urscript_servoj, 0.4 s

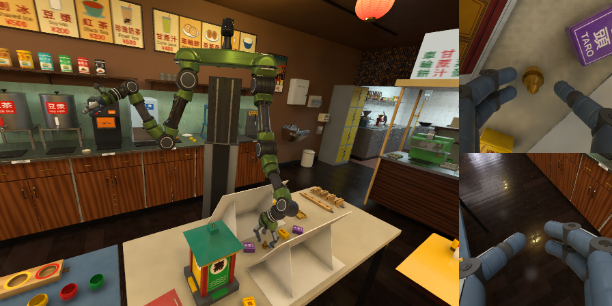R joints 71 13 142 29 -94 101, 268 -682 571, 9 -82 -56, -99 -10 0, 20, tips 0 -19 146, 12 18 146, -12 18 146. L joints 10 22 45 29 -96 45, 515 245 36, -1 0 -100, -51 -86 0, 40, tips 0 29 145, 12 -28 147, -12 -28 147. Torso joints 817. Base. Camera 1263 14 722, -95 3 -31, 1 100 7
servoj([1.2451, 0.2283, 2.4815, 0.5120, -1.6418, 1.7550]) # right
rq_move(215) # right
set_thumb([0.000, -0.019, 0.146]) # right
set_index([0.012, 0.018, 0.146]) # right
set_middle([-0.012, 0.018, 0.146]) # right
servoj([0.1793, 0.3874, 0.7881, 0.5081, -1.6682, 0.7773]) # left
rq_move(175) # left
set_thumb([0.000, 0.029, 0.145]) # left
set_index([0.012, -0.028, 0.147]) # left
set_middle([-0.012, -0.028, 0.147]) # left
set_torso([0.817])
set_base([0.000, 0.000, 0.0000])

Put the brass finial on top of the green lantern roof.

servoj([1.2445, 0.2285, 2.4818, 0.5112, -1.6419, 1.7553]) # right
rq_move(216) # right
servoj([0.1785, 0.4572, 0.5969, 0.5053, -1.5628, 0.7208]) # left
rq_move(205) # left
set_thumb([0.000, 0.021, 0.145]) # left
set_index([0.012, -0.020, 0.147]) # left
set_middle([-0.012, -0.020, 0.147]) # left
set_base([0.000, 0.000, 0.0002])
